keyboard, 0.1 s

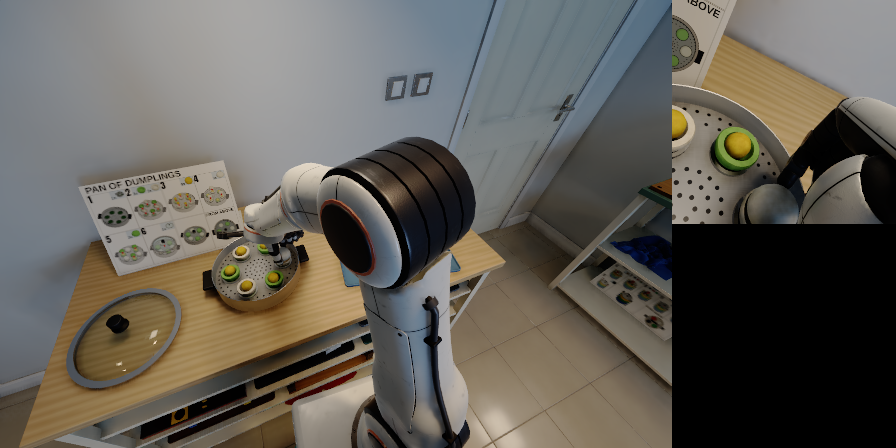R -175 660 552, 0 100 1, 0 -1 100, 29, tips 21 31 176, 21 100 178, 9 62 97, -15 58 87, -31 57 78. Base. Camera 748, 0 70 72, 100 0 0

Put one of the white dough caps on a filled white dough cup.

> f1 x14
